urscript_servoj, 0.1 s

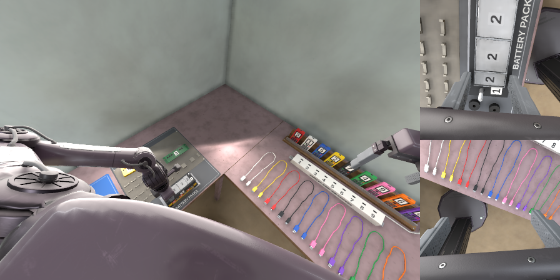R joints -19 129 25 116 -72 33 137, 418 -324 1256, 0 0 -100, 0 -100 0, 110. L joints 33 73 -83 120 -51 -35 95, 250 279 892, 0 0 -100, -47 -88 0, 50. Torso joints 908. Base. Head 20 54. Camera 123 25 1609, 54 20 -81, 34 -94 0
servoj([-0.3331, 2.2601, 0.4403, 2.0262, -1.2652, 0.5774, 2.3880]) # right
rq_move(0) # right
servoj([0.5829, 1.2777, -1.4567, 2.0870, -0.8871, -0.6103, 1.6495]) # left
rq_move(139) # left
set_torso([0.908])
set_base([0.000, 0.000, 0.0000])
set_head([0.3510, 0.9496])

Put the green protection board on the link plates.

servoj([0.5888, 1.2873, -1.4498, 2.1016, -0.9036, -0.6064, 1.6613]) # left
rq_move(127) # left
set_base([0.000, 0.000, -0.0001])
